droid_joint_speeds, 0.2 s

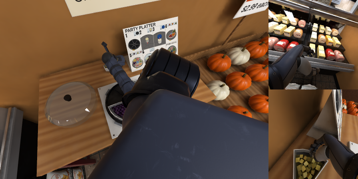R joints 13 13 32 81 -32 -77 109, 449 -615 882, 44 -25 -86, -62 -78 -9, 0, tips 15 39 123, 23 50 124, 6 51 123, -10 40 63, -21 39 57. L joints -14 63 -9 128 0 -61 136, 498 372 1046, 70 -33 -64, -42 -91 0, 52, tips 15 -13 124, 24 -80 125, 6 -80 125, -10 -40 66, -22 -39 60. Torso joints 833. Base. Head -68 58. Camera 77 -63 1530, 20 -48 -85, -92 -38 0

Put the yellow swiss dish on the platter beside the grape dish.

[0.02, 0.00, 0.01, 0.14, 0.01, -0.13, -0.10, 1.00, 0.002, 0.023, -0.014, -0.003, -0.013, -0.007, 0.000, -0.011, -0.008, 0.000, 0.000, -0.014, 0.002, -0.001, -0.007, 0.00, 0.00, 0.00, -0.01, 0.00, 0.01, 0.00, 0.46, 0.000, 0.000, 0.000, 0.000, 0.000, 0.000, 0.000, 0.000, 0.000, 0.000, 0.000, 0.000, 0.000, 0.000, 0.000, 0.000, 0.000, 0.000, 0.00, 0.00, 0.00]
